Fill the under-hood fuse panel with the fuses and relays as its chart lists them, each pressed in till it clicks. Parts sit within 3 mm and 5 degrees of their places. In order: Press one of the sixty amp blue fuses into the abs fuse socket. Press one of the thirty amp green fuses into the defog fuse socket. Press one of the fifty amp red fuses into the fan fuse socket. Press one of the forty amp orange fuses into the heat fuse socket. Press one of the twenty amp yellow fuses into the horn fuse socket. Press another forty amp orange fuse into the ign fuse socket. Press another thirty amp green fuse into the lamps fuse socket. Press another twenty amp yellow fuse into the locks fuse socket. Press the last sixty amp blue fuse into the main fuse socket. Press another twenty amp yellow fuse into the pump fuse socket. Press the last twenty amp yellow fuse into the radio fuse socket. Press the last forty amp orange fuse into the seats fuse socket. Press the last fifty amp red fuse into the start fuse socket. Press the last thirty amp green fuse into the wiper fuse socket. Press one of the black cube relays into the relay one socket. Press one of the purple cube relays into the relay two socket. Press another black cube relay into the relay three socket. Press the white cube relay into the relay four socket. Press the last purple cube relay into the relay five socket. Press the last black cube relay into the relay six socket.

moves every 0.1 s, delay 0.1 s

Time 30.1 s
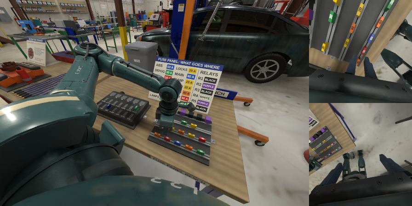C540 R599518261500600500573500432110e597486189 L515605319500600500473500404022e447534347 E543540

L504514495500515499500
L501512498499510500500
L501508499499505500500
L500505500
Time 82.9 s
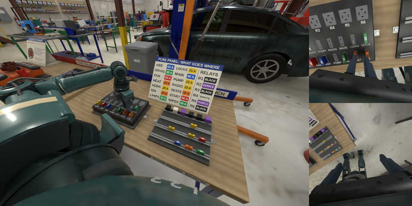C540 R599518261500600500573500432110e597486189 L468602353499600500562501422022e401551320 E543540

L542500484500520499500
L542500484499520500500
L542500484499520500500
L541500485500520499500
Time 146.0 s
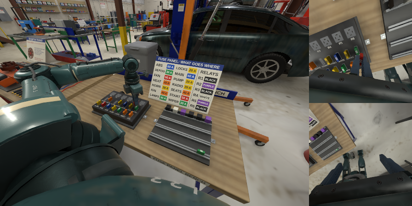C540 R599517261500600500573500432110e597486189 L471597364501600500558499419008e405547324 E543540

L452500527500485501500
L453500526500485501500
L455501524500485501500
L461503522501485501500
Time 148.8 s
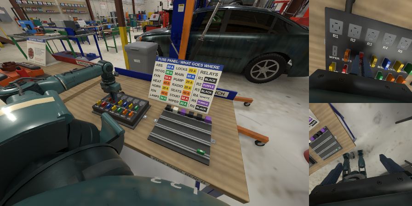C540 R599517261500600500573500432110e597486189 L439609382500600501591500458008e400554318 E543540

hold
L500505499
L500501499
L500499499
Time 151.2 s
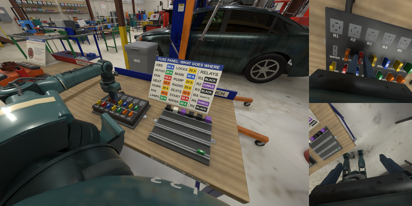C540 R599517261500600500573500432110e597486189 L439606381500600500590500457018e400553317 E543540

L506486496500507501500
L512488492500511501504
L522493485500515500500
L532497478499516500500
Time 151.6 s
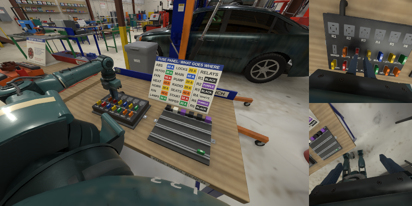C540 R599517261500600500573500432110e597486189 L444602378500600500583500444022e400553317 E543540

L540500472499516500500
L545500469500516500500e505498507
L546500467500515499500
L547500467500515499500
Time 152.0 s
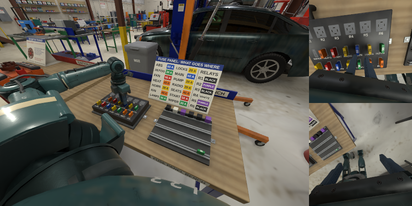C540 R599517261500600500573500432110e597486189 L462601365500600501568501427022e402551320 E543540

L547501466499516499500
L547500467499516499500
L548500467499516499500
L547500467500515500500
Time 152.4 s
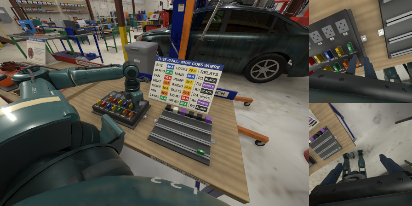C540 R599517261500600500573500432110e597486189 L482601351500600500549500413022e410544329 E543540

L547500467500515500500
L548500467499516499500
L548500467499516499500
L548500467500516499500e553477523
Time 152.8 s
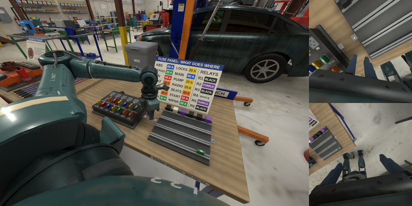C540 R599517261500600500573500432110e597486189 L501602337499600500528500404022e427536340 E543540

L548500467500516499500
L548499467500516499500
L548499467499515499500
L548499468499515499500
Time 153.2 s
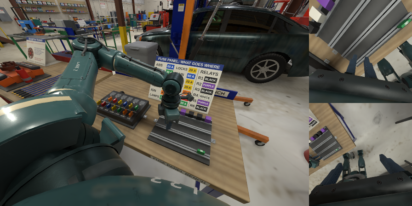C540 R599517261500600500573500432110e597486189 L521601322500600500505500400022e452528347 E543540

L548500467500516499500e564492500
L547502468500516500500e561494496
L545504469500516500500e558498492
L539508473499515499500e549504490
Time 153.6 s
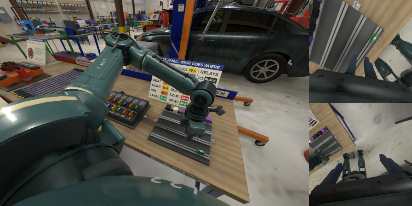C540 R599517261500600500573500432110e597486189 L540602309499600500482500402022e479526345 E543540

L529511480499515499500
L520513486500515499500
L511514493500512499500
L505513497500509499500
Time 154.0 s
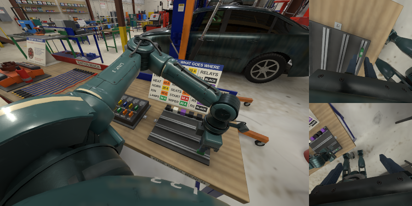C540 R599517261500600500573500432110e597486189 L549608302500600500462500408022e491530343 E543540

L501509500
L500506501
L500503501500500500500
hold
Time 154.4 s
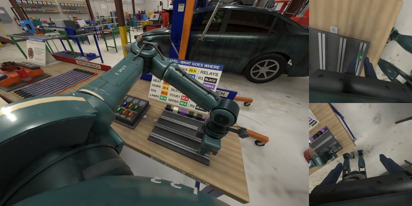C540 R599517261500600500573500432110e597486189 L550611302500600500458500409022e491532343 E543540

hold
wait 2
L499505499
L499510498500500500494
L499513498
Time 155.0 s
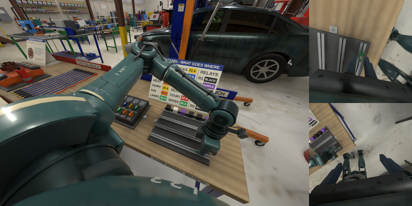C540 R599517261500600500573500432110e597486189 L549613302500600500458500409018e492533343 E543540

L500512500
L500507500
hold
hold
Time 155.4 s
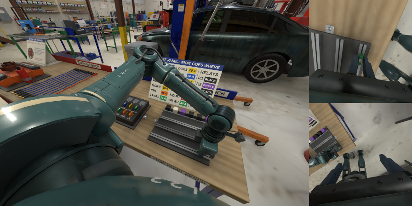C540 R599517261500600500573500432110e597486189 L549616302500600500458500409016e492535343 E543540

L500500500500500500484
hold
hold
hold
hold
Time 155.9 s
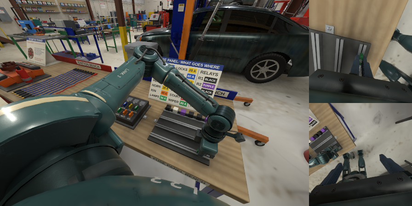C540 R599517261500600500573500432110e597486189 L549616302500600500458500409008e492535343 E543540

hold
L500496500
L500491500
L500484500500499500500
L499479501500498500500
L495475504500494500500e489483501
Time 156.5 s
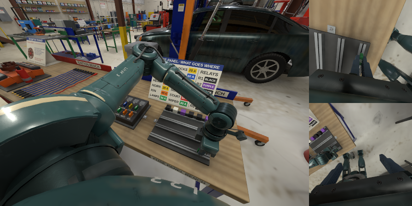C540 R599517261500600500573500432110e597486189 L549611301500600500459500409008e491532343 E543540

L489473508500489500500
L478474515500487500500
L468478522500486500500
L460486528500486501500
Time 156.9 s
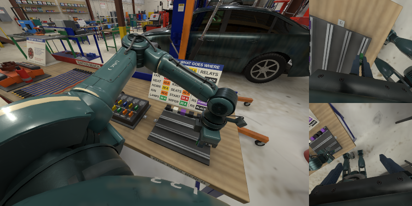C540 R599517261500600500573500432110e597486189 L543600306501600500473500404008e478525345 E543540

L455492531500486501500e442498506
L453497532500486501500e438503503
L452499532500486500500e436509498
L452500533500486501500e438511493
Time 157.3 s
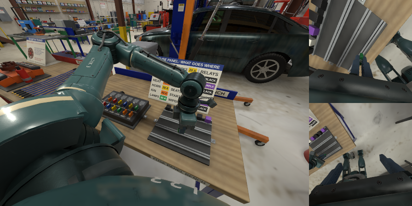C540 R599517261500600500573500432110e597486189 L524597319501600500494500400008e452527347 E543540

L451501533500486501500
L452500533501486501500
L452500533501486501500
L452500533500486501500
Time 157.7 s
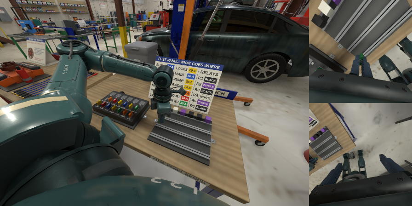C540 R599517261500600500573500432110e597486189 L504597333501600500515500401008e426535340 E543540

L452501533500486501500
L451500534501486501500
L452500534501486501500
L452500533500486501500
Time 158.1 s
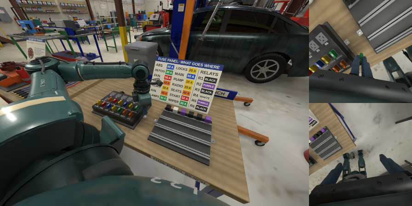C540 R599517261500600500573500432110e597486189 L484597347501600500534500406008e409544328 E543540

L451500533500486501500
L451500534501486501500e483517478
L452500534501486501500e487516482
L453500533501486501500e491512486
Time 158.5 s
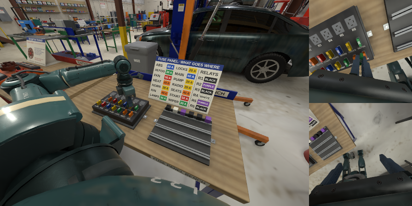C540 R599517261500600500573500432110e597486189 L464597361501600500553499415008e401552318 E543540

L451500533500486501500e493507489
L451500534500486501500e497504495
L451500534501486501500
L453499533501486501500
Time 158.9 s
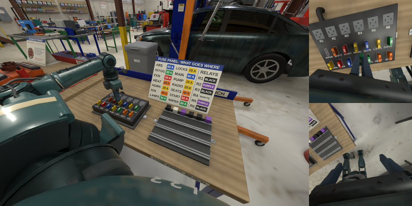C540 R599517261500600500573500432110e597486189 L443597375500600499569499428008e399554315 E543540

L454500532501486501500
L461503528501487501500
L468506523501487501500
L479510516501486501500
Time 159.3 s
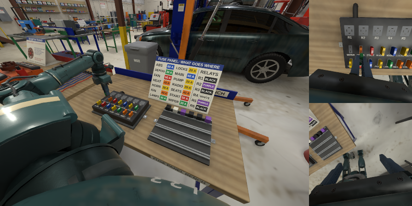C540 R599517261500600500573500432110e597486189 L425598387500600499582499443008e400552317 E543540

L489512509501487500500
L496513505501491500500
L499512502500495500500
L500509500
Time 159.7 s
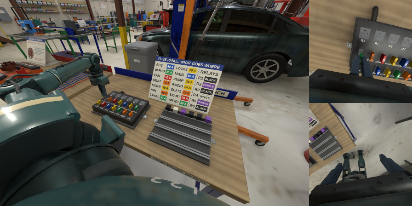C540 R599517261500600500573500432110e597486189 L421603390500600500590500457008e400551318 E543540

L500507500500499500500
Le500503499
hold
hold
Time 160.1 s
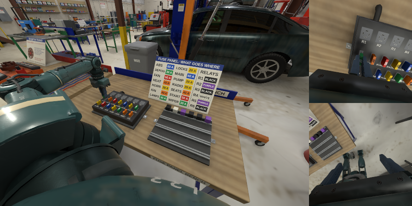C540 R599517261500600500573500432110e597486189 L421606390500600500591500458008e400552318 E543540

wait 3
L500501500
L500503499
L500504499
L500505500
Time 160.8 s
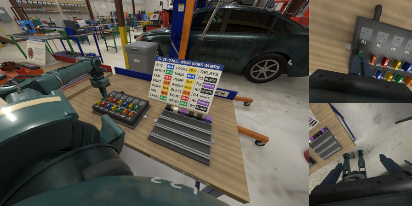C540 R599517261500600500573500432110e597486189 L421606390500600500591500458008e400552318 E543540

L500505500
L500505500
L500506500
L500507500
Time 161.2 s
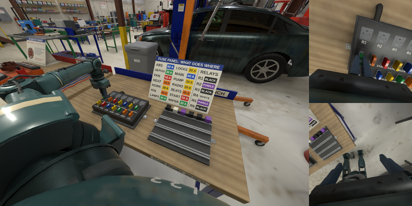C540 R599517261500600500573500432110e597486189 L421608390500600500591500458008e400552318 E543540

L500508500
L500509499
L500510499
hold
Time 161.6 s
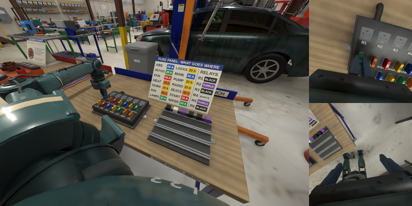C540 R599517261500600500573500432110e597486189 L421609391500600501591500458008e400552318 E543540

L500505499
L500501499
L500499499
L500498499
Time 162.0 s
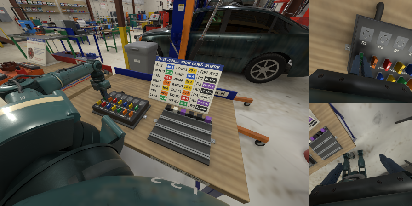C540 R599517261500600500573500432110e597486189 L421610390500600500591500458008e400552318 E543540

hold
hold
L500499500500500500500
hold
hold
hold
L500500500
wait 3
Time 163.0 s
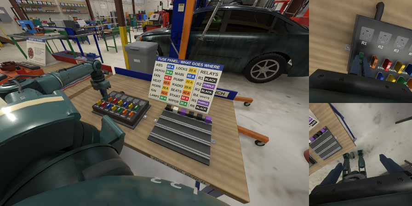C540 R599517261500600500573500432110e597486189 L421610390500600500591500458008e400551318 E543540

L500500500500500500510
hold
hold
hold
L500499500
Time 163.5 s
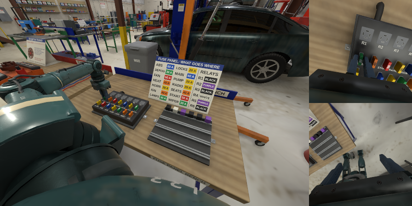C540 R599517261500600500573500432110e597486189 L421610390500600500591500458018e400551318 E543540

L500495500
L500491499
L500487499500501500500
L502485500500504500500
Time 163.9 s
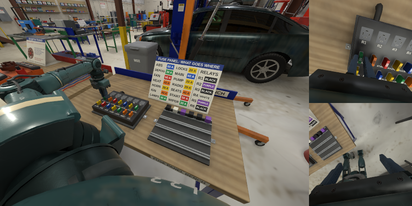C540 R599517261500600500573500432110e597486189 L421606390500600500590500457018e400552317 E543540

L507486500500509500500
L514489498500514501524
L525494495499517501500
L535497494499518500500
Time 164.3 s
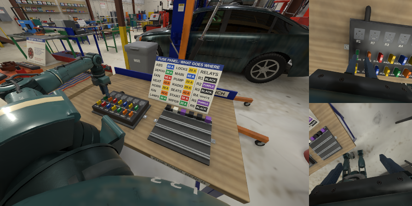C540 R599517261500600500573500432110e597486189 L427602389500600500581500442032e401551318 E543540

L544499493500518499500
L550500491500519499500
L553501490500519500500
L553501491500519500500
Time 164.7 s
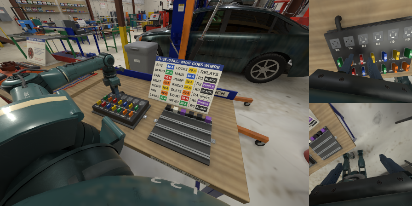C540 R599517261500600500573500432110e597486189 L447601385500600500562500422042e404547323 E543540

L552500491499518500500
L552500491500518499500
L553500490500518499500
L552500490500518499500e527485520
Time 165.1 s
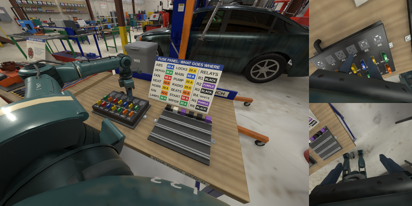C540 R599517261500600500573500432110e597486189 L469601381500600500540500408042e412543331 E543540

L553500491500519500500
L553499492500519500500
L553500490499518500500
L553500490500518499500
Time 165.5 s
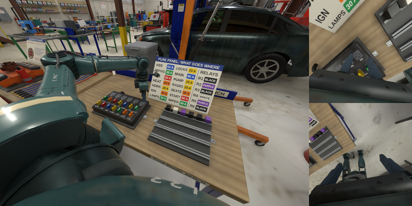C540 R599518261500600500573500432110e597486189 L491602377499600500513500401042e426537340 E543540

L553500491500518499500e540489516
L551501491500519499500e542489514
L549503492500519500500
L543506492500518500500
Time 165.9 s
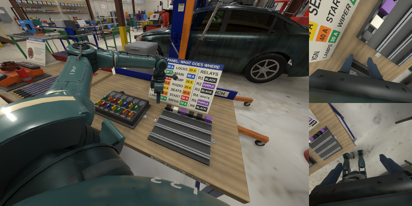C540 R599517261500600500573500432110e597486189 L513602373499600500486500401042e444533346 E543540

L532509494500518499500
L522512496500517499500
L512513498500514500500
L505512499500510500500
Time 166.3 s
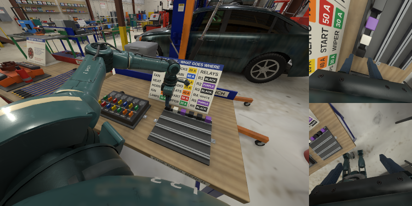C540 R599517261500600500573500432110e597486189 L523607371499600500463500407042e454534348 E543540

L501508500500505499500
L500506500
hold
hold
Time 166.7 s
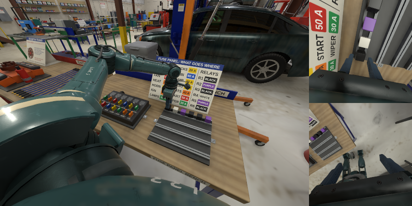C540 R599517261500600500573500432110e597486189 L523609371500600500458500409042e454536348 E543540

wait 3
L500506500
L500512500500500500493
L500515500
L500514500
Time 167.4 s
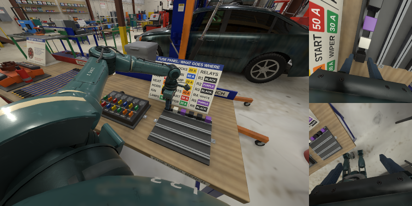C540 R599517261500600500573500432110e597486189 L523612371500600500459500409035e454537349 E543540

L500509500
hold
hold
L500499500500500500465
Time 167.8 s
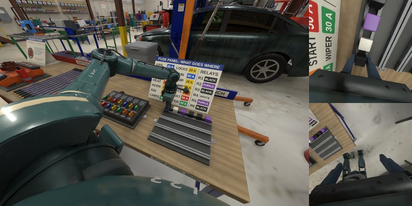C540 R599517261500600500573500432110e597486189 L523615371500600500459500409035e455538349 E543540

hold
L500500500
hold
hold
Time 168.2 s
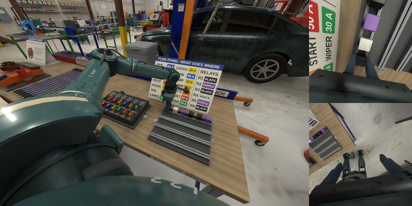C540 R599517261500600500573500432110e597486189 L523615371500600500459500409027e455538349 E543540

hold
L500496500e502495500
L500491500
L500484500
L499479501
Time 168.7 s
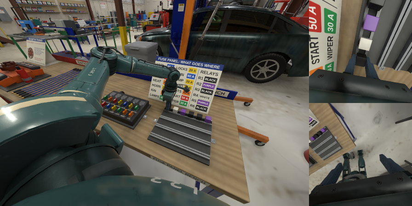C540 R599517261500600500573500432110e597486189 L523612371500600500459500409027e454536349 E543540

L494474502
L488473504
L477475508
L466479512
